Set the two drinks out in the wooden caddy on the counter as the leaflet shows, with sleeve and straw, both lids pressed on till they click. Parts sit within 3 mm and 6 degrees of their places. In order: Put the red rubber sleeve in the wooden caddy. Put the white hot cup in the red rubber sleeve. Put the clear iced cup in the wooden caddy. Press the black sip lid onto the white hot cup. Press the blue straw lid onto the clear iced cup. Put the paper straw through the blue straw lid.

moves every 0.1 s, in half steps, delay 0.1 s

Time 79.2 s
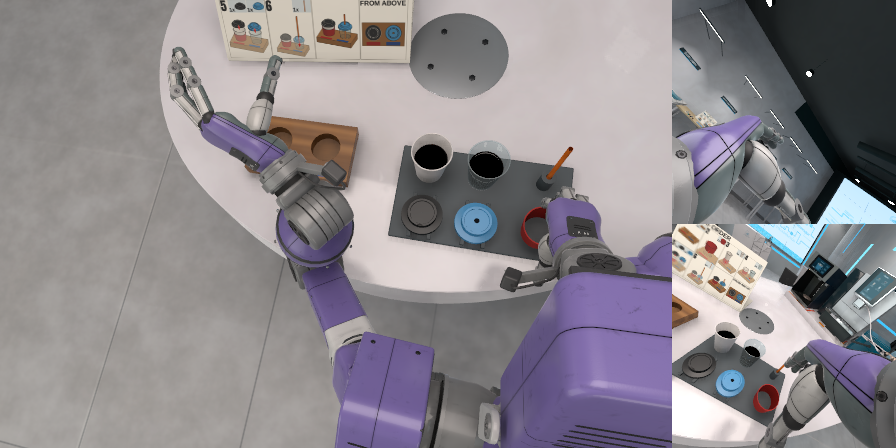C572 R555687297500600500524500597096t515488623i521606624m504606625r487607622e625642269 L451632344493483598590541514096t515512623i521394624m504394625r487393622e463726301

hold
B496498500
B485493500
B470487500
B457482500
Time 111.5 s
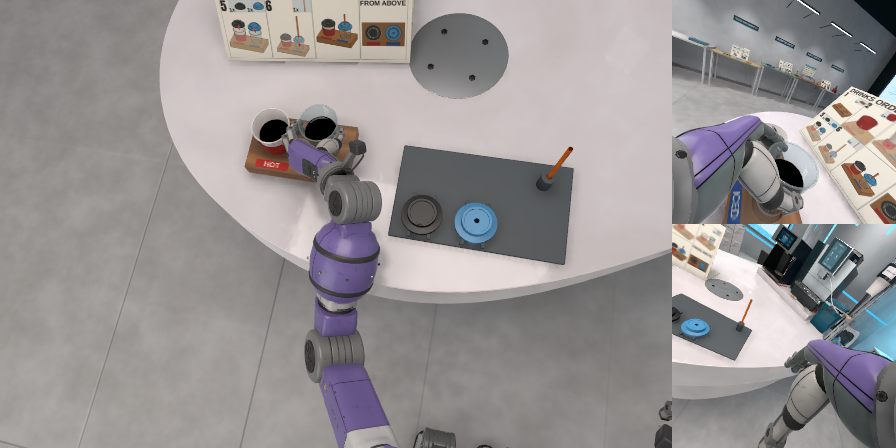C572 R593687252500600500540500592096t515488623i521606624m504606625r487607622e655652212 L466718362514558580599500484062t515492624i523414625m507416625r490457555e471734259

L500510498502500502500
L501522496504500501500t501483499i500509500m499507499e492512485
L502536498
L500540500
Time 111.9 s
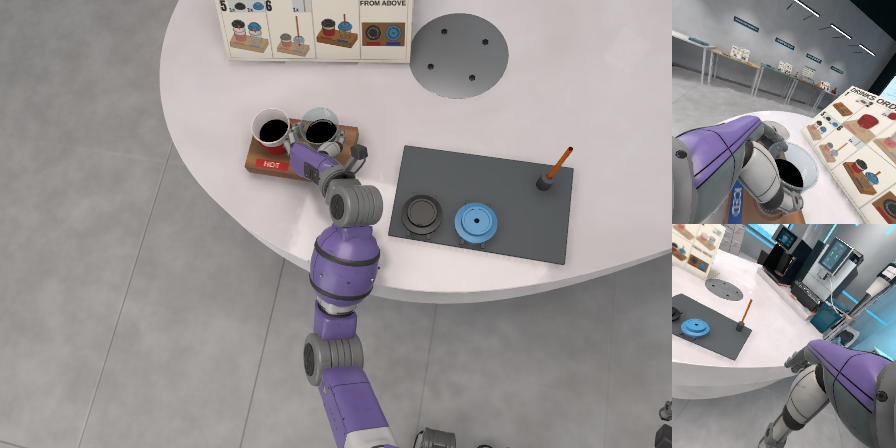C572 R593687252500600500540500592096t515488623i521606624m504606625r487607622e655652212 L466721362513557581599501484062t515492624i524414625m506416625r490457555e471735257

L500534500
L500522498
hold
L500502500
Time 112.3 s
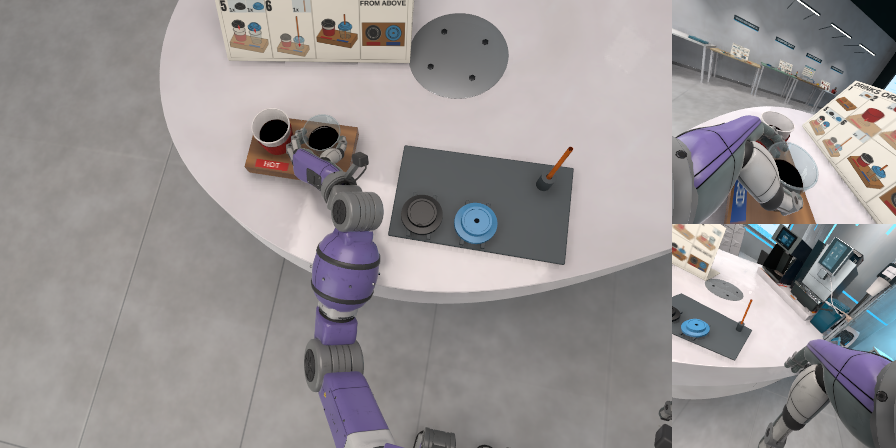C572 R593687252500600500540500592096t515488623i521606624m504606625r487607622e655652212 L466727362513556582599500484062t515492624i524414625m506416625r490457555e471738254

hold
hold
L500502500t501487499i500507500m500505499
L500504500t500496500i500502500m500502500
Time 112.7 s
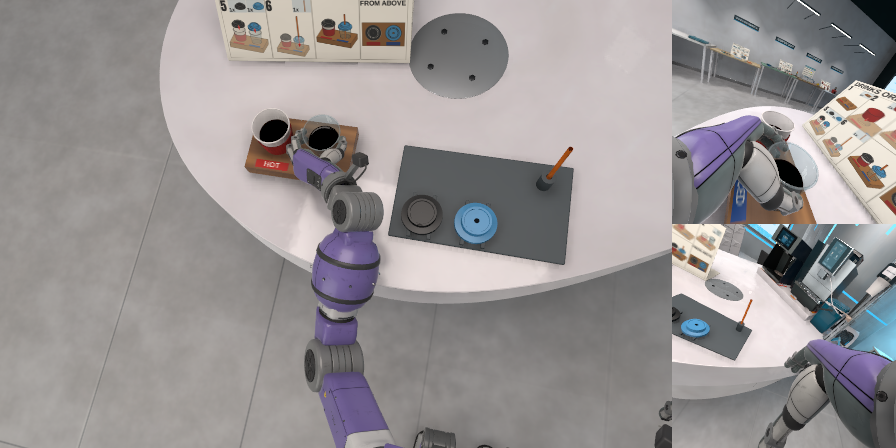C572 R593687252500600500540500592096t515488623i521606624m504606625r487607622e655652212 L466727362513556581599500484062t515492624i524414625m506416625r490457555e471738254

L500502500t500501500i500499500m500499500
Lt500501500i500499500m500499500
Lt500501500i500498500m500498500
L500500500t500502500i500498500m500498500
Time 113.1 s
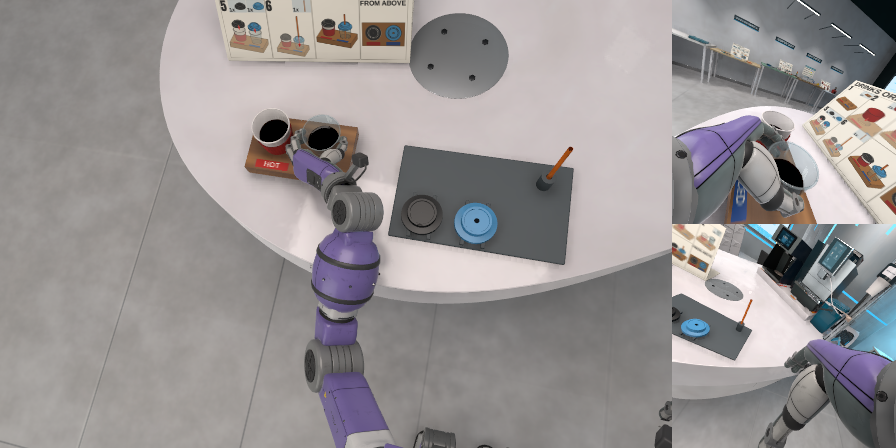C572 R593687252500600500540500592096t515488623i521606624m504606625r487607622e655652212 L466727362513556581599500484066t515494624i524412625m506414625r490457555e471738254

Lt500505500i500495500m500494500r500501502
Lt500508500i500493500m500491500r500501505
Lt500506500i500495500m500493500r500501505
Lr500501505
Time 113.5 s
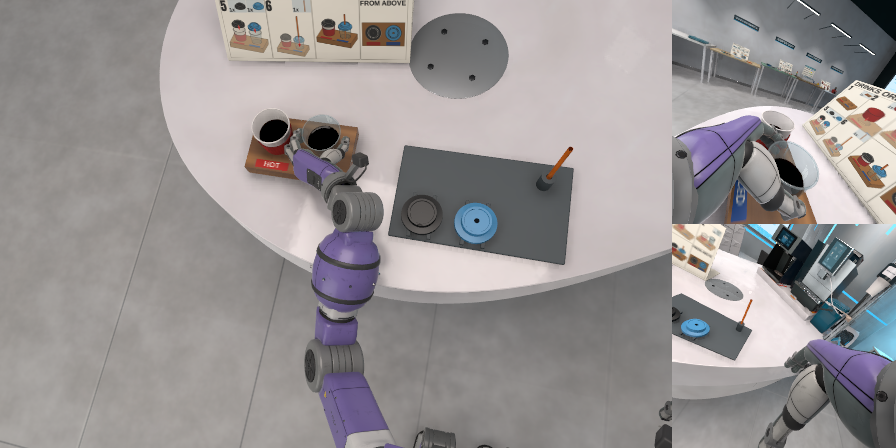C572 R593687252500600500540500592096t515488623i521606624m504606625r487607622e655652212 L466727362513557581599500484081t515501624i524405625m506405625r490458560e471738254

L500498498r500501505
L499488492r500501505
L497474482
L499454466500502500500
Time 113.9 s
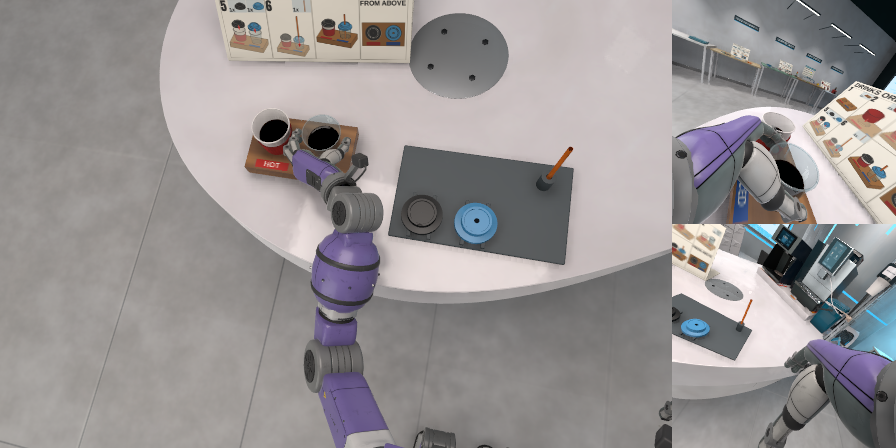C572 R593687252500600500540500592096t515488623i521606624m504606625r487607622e655652212 L466725360513556581599501484082t515502624i524405625m506405625r490460565e470738254

L506444448498504500500
L527456437498514500500e475504480
L549480434496524501500e473512470
L566502431494530503500e480522461
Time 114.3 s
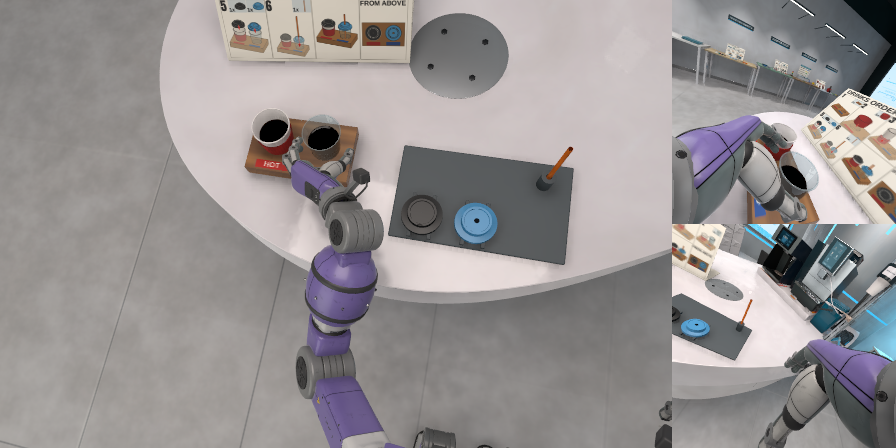C572 R593687252500600500540500592096t515488623i521606624m504606625r487607622e655652212 L471716348521557579597501474082t515502624i524405625m506405625r490460566e465739250

L578514429494534503500e488526459
L584518429494536503500e490526459
L586518428494538501500e490522461
L583518431494538501500
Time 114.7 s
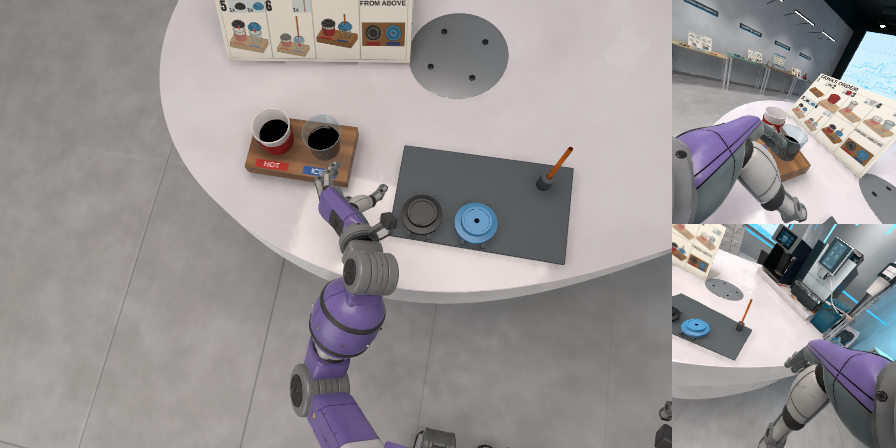C572 R593687252500600500540500592096t515488623i521606624m504606625r487607622e655652212 L487719334535560571589502455082t515502624i524405625m506405625r490460566e464743243

L581520433494536503500
L572522441494532503500
L561526448494528501500
L536530470496518499500
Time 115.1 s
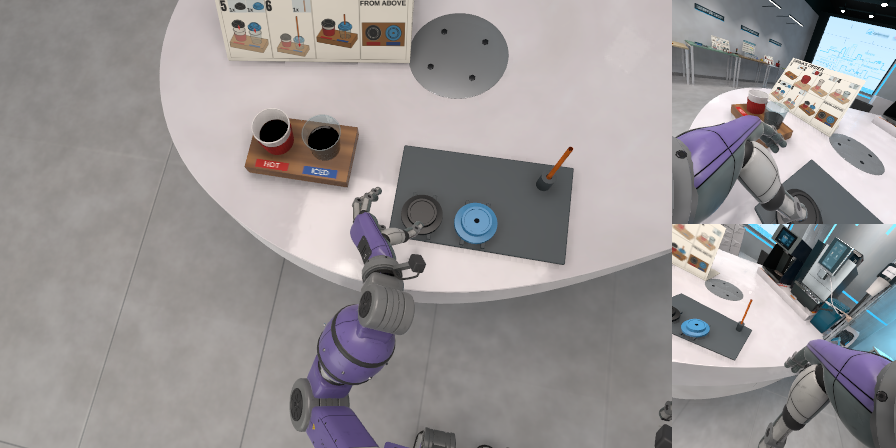C572 R593687252500600500540500592096t515488623i521606624m504606625r487607622e655652212 L504724319551564558575501433082t515502624i524405625m506405625r490460566e463748235

L518532485
L506520497
L502508500
hold
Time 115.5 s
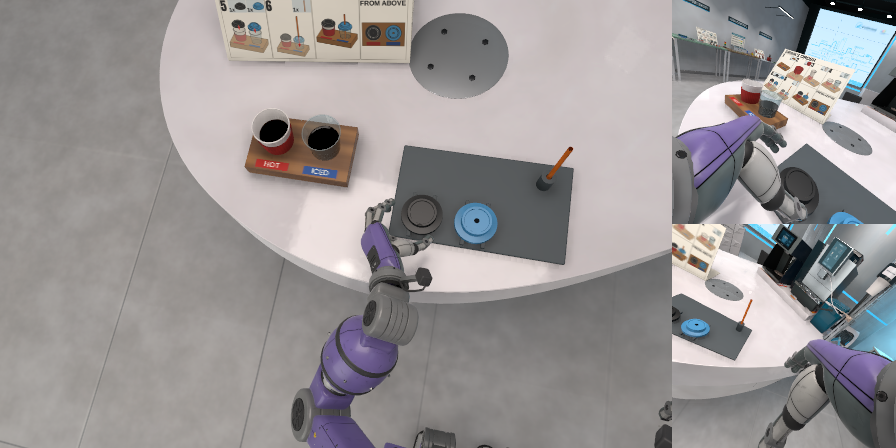C572 R593687252500600500540500592096t515488623i521606624m504606625r487607622e655652212 L507728317553564555572500431082t515502624i524405625m506405625r490460566e463750231

hold
hold
L501500504500506500500e488492500
L499500508500510500500
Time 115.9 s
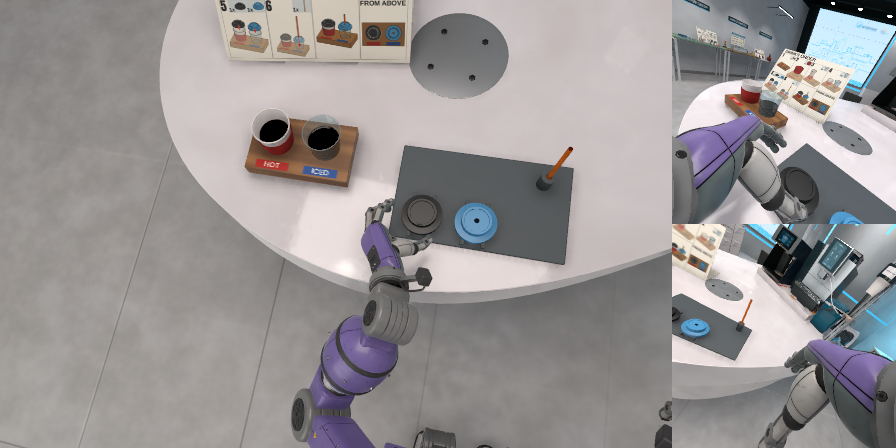C572 R593687252500600500540500592096t515488623i521606624m504606625r487607622e655652212 L507728317554564555572500430082t515502624i524405625m506405625r490460566e463750231

L498502510500514502500
L500502510500512500500
L501500508500508500500
hold
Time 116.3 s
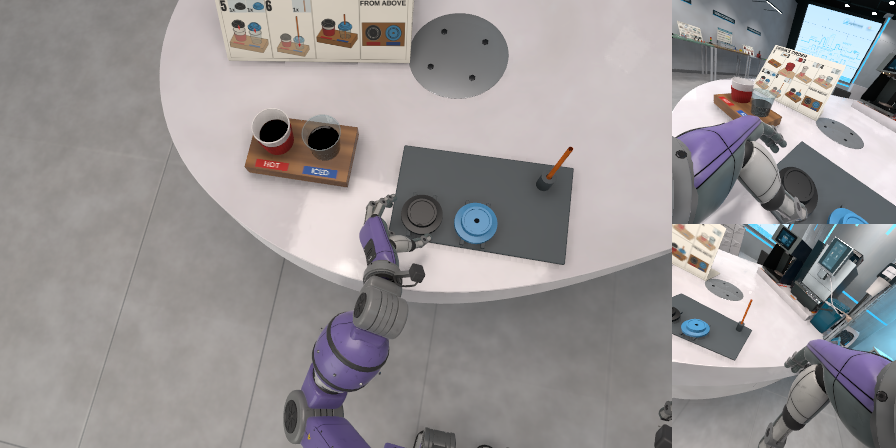C572 R593687252500600500540500592096t515488623i521606624m504606625r487607622e655652212 L507729319558564550566500424082t515502624i524405625m506405625r490460566e460748231

hold
hold
hold
Li499499500m500501500
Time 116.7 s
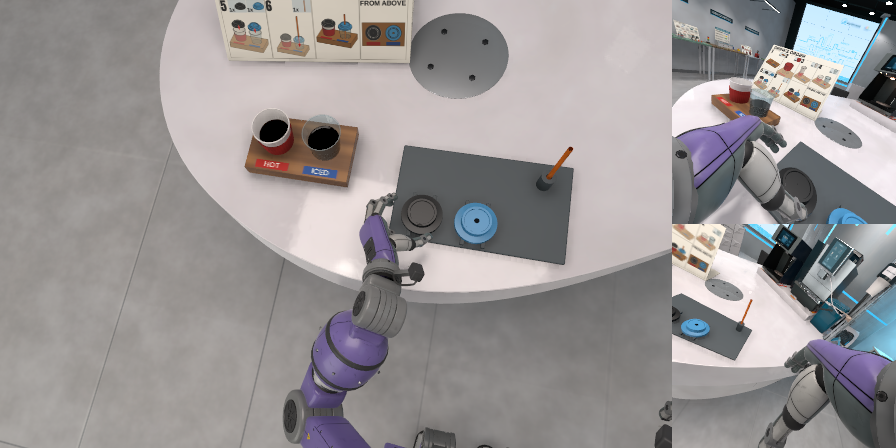C572 R593687252500600500540500592096t515488623i521606624m504606625r487607622e655652212 L507728320558564550565500424082t515502624i524405625m506405625r490460566e460748231

Lt500502500i498497500m499514498
Lt500506500i495493500m499539482
Lt500509499i493492499m500545463
Li494494498m501534458
